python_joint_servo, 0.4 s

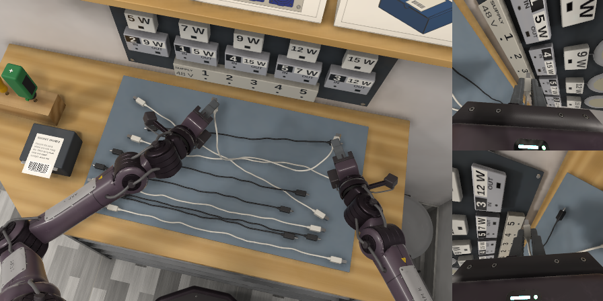R joints 23 67 -46 106 -3 -16 -40, 622 -259 130, 87 30 -38, -25 -40 -88, 13. L joints 31 37 -44 112 -10 -47 -52, 627 66 202, 87 -30 -38, 25 -40 88, 13. Torso joints 719. Base. Camera 149 -68 1202, 35 7 -93, 21 -98 0
right.servo_j([0.404, 1.166, -0.800, 1.849, -0.061, -0.273, -0.694])
right.gripper.move(0.013)
left.servo_j([0.534, 0.649, -0.769, 1.947, -0.177, -0.818, -0.910])
left.gripper.move(0.013)
torso.move(0.719)
base.move(0.000, 0.000, 0.000)

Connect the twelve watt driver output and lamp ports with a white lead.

right.servo_j([0.283, 1.243, -0.753, 1.790, 0.127, 0.100, -0.562])
right.gripper.move(0.000)
left.servo_j([0.559, 0.481, -0.889, 1.902, 0.060, -0.665, -0.993])
left.gripper.move(0.000)
